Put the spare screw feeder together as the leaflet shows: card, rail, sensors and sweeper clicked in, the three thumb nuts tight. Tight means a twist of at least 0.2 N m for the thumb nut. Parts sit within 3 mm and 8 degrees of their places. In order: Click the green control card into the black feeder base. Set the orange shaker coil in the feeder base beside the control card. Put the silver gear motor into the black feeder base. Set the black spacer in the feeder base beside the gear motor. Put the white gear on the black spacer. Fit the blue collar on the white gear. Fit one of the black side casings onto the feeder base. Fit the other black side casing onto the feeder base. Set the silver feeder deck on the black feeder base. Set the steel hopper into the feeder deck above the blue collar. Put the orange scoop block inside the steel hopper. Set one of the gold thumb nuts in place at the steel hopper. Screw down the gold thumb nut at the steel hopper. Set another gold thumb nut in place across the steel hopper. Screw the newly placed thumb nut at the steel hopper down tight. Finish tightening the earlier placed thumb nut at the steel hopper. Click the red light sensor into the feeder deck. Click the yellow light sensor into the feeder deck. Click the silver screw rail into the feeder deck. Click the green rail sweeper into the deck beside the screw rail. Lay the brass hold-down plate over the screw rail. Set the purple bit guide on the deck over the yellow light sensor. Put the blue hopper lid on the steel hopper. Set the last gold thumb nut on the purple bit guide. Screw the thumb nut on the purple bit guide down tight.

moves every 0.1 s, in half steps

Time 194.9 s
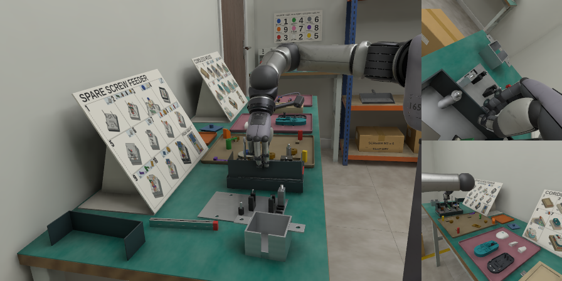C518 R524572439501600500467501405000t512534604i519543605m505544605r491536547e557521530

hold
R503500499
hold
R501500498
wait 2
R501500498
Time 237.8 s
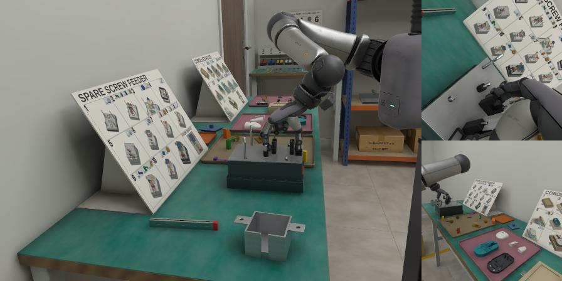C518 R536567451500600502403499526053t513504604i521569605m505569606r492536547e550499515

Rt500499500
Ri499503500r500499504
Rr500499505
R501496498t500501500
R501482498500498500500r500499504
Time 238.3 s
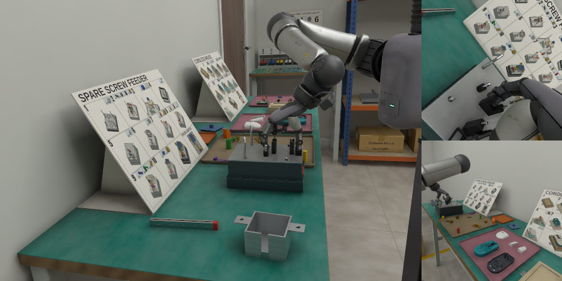C518 R537566451500600502403499526061t513502604i520576605m505576606r492534554e550499515

R499462494500496500500
R497440482500486500500
R492430464500476500500
R486440437500464500500e504484486
R479462416500456500500e495498466
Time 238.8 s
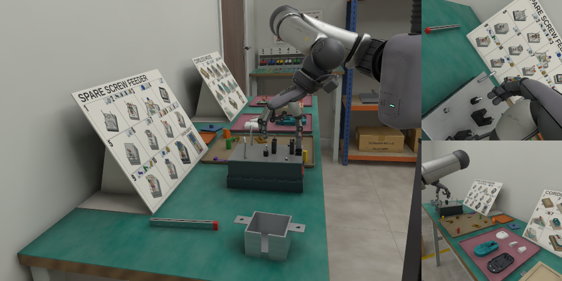C518 R536557447500600502402499517061t513503604i520576605m505576606r492534556e552495515

R475488404498452499500e488512455
R474508403498450499500e487520454
R476518407497450501500e486526455
R477524410497448501500e486530458
R477524412499448502500e487530461
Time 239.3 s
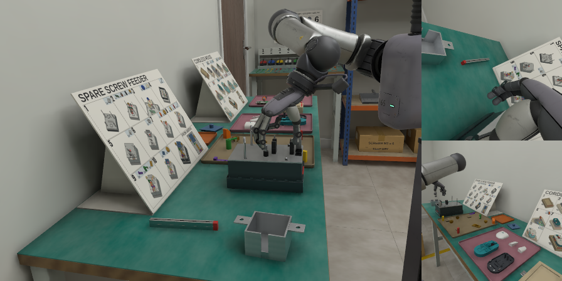C518 R530557427500600502402500481061t513503604i520576605m505576606r492534556e549498506

R478526415497448501500e488532459
R478526415497448501500e489534458
R478526415497450501500e490536456
R477526412498450499500e492540452
R475526409498448499500e495542445
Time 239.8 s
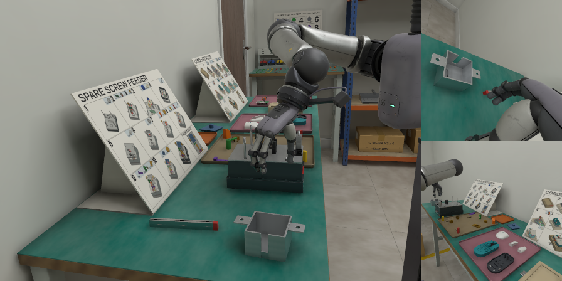C518 R525562410500600501415500447061t513503604i520576605m505576606r492534556e547505497

R474528403498448499500e498548435
R473530400497450501500e503554428
R477530405497458501500
R478526415499466502500
R483520430499474502500
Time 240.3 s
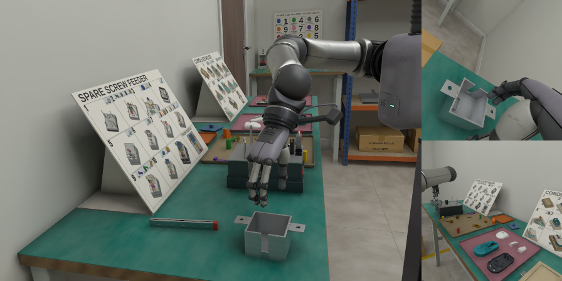C518 R520567391500600500436501423061t513503604i520576605m505576606r492534556e548515483

R488516448499482502500
R494510468
R498504485
hold
hold
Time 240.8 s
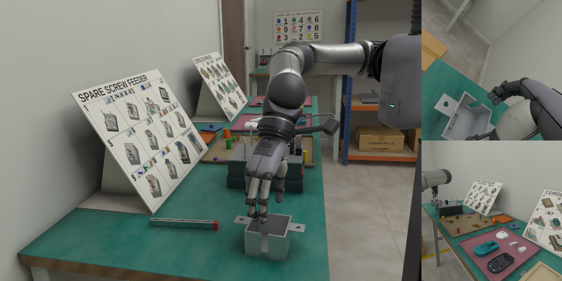C518 R518570384500600500442500418061t513503604i520576605m505576606r492534556e550518476

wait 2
Rt500499500i499502500m500494499
Rt500494500i497507500m499477490
Rt500490500i495511500m499466475
Rt500489499i494511499m500469463
Rt500492499
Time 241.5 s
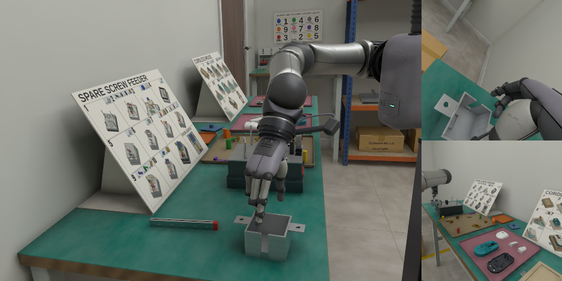C518 R518570384500600500442500418059t513493604i515587605m504542582r492534556e550518476

hold
Rm501498494
Rm500500495
R500502500
R500514500
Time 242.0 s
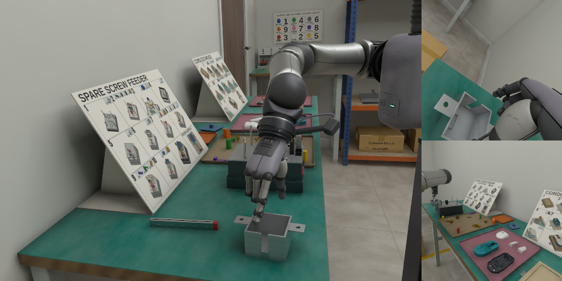C518 R518570384500600500442500418060t513489603i513587604m505536564r492534556e550518476

R500528500
R500534500
R500534500499498497500
R500528500
R499522502
